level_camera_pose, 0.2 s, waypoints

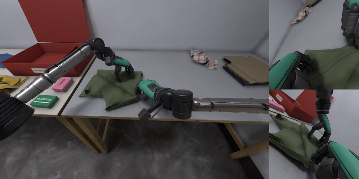R 25 352 307, -21 91 36, -45 -42 79, 0, tips 15 47 120, 22 60 126, 5 58 126, -13 51 122, -28 53 109. L -55 349 438, 0 100 1, -88 1 -48, 46, tips 15 -16 125, 21 -77 125, 4 -77 125, -12 -78 122, -28 -79 110. Base. Head 0 27. Camera 381, 0 71 70, 100 0 0
R506588327479591536455458579000t500500500i500500500m500500500r500500500l500500500 L486587359500600501412501452046t500500500i500500500m500500500r500500500l500500500 B500500500 E500500

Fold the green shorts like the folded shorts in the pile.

Rt506530481i498474488m500485492 L486588360500600501412501452046
